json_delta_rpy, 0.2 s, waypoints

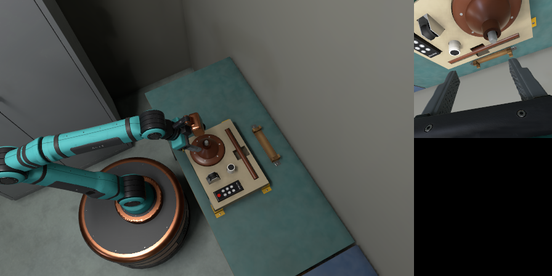R 413 -89 1064, 57 -14 -81, 24 97 0, 70. Camera 276 -624 2209, 14 41 -90, 91 -42 -5

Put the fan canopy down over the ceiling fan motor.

{"done": true}
